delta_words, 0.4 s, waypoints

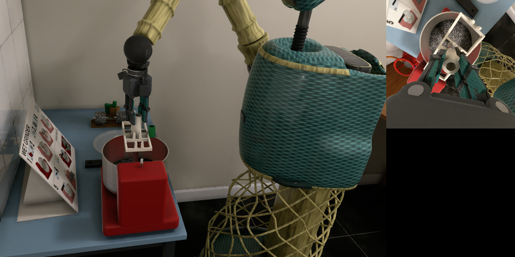R -142 530 1037, 0 100 1, 83 0 56, 31. Base. Camera 861, 5 47 88, 100 -9 0

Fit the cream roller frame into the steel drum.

R down 93 tipaway 0 close 10
